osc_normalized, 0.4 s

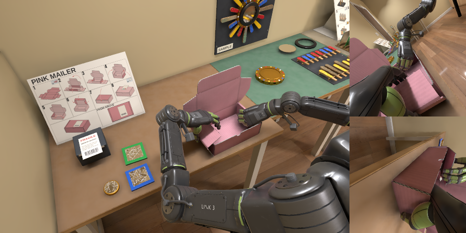R 541 -97 21, 76 -9 -64, -7 97 -21, 4, tips 15 36 124, 19 56 126, 3 54 125, -13 51 121, -27 51 109. L 505 115 73, 2 -27 -96, -5 96 -28, 81, tips 15 2 124, 21 -95 125, 4 -94 125, -12 -95 121, -27 -95 107. Base. Camera -31 450 786, 67 -25 -70, -42 -90 -8

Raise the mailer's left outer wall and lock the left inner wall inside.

[0.000, 0.000, 0.000, 0.000, 0.000, 0.000, 1.00, 0.000, 0.000, 0.000, 0.000, 0.000, 0.000, 0.000, 0.000, 0.000, 0.000, 0.000, 0.000, 0.000, 0.000, 0.000, 0.022, -0.088, 0.046, -0.243, -0.002, 0.000, -0.64, -0.006, -0.010, -0.003, 0.000, 0.000, 0.000, 0.000, 0.000, 0.000, 0.000, 0.000, 0.000, 0.000, 0.000, 0.000, 0.000, 0.000, 0.000]
